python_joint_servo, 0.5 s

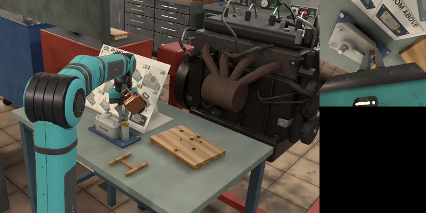R joints -34 2 101 0 76 159, 570 345 920, 0 0 -100, 82 -57 0, 13. Camera -257 -671 1583, 64 64 -42, 71 -70 4
arm.servo_j([-0.597, 0.040, 1.770, -0.004, 1.329, 2.775])
arm.gripper.move(0.013)

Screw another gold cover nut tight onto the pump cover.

arm.servo_j([-0.597, 0.035, 1.759, -0.001, 1.338, 2.774])
arm.gripper.move(0.028)
